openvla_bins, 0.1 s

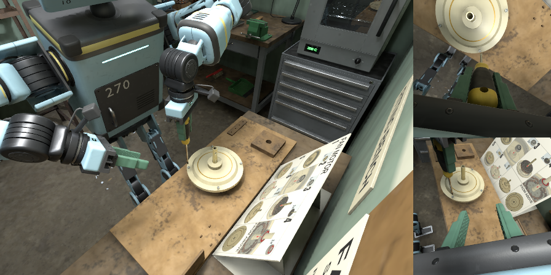R -162 54 532, 74 25 62, 57 26 -78, 46. L -64 -16 672, 1 75 67, -34 63 -70, 32. Base. Camera 694, -2 -72 -69

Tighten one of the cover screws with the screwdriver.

128 128 127 128 128 128 108 127 129 130 131 108 109 1 128 128 128
